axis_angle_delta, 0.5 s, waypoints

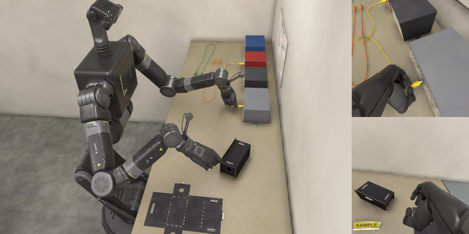R 469 -289 173, 15 40 -91, 94 -34 0, 12, tips 17 28 106, 18 66 107, 6 44 74, -10 40 66, -22 39 60. L 562 255 21, 38 -43 -82, 1 -88 47, 0, tips 18 -39 105, 19 -53 107, 7 -44 68, -10 -40 61, -21 -40 55. Base. Camera 559 -1169 1112, -18 76 -63, 98 18 -7

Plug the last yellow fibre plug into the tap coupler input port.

right position: -0.1 0.1 0.1; rotation: -0.40 0.92 -0.01 0.1; thumb: 0.0 0.0 0.0; index: 0.0 0.0 0.0; middle: 0.0 0.0 0.0; ring: 0.0 0.0 0.0; little: 0.1 0.0 0.0
left position: 1.1 -0.3 0.4; rotation: -0.02 -0.99 -0.15 0.5; gripper: 0.1; thumb: 0.4 -2.3 -1.6; index: 0.6 2.3 -1.7; middle: 0.0 0.0 -0.5; ring: 0.0 -0.1 -0.4; little: 0.0 -0.1 -0.4
base: 0.0 0.0 0.0
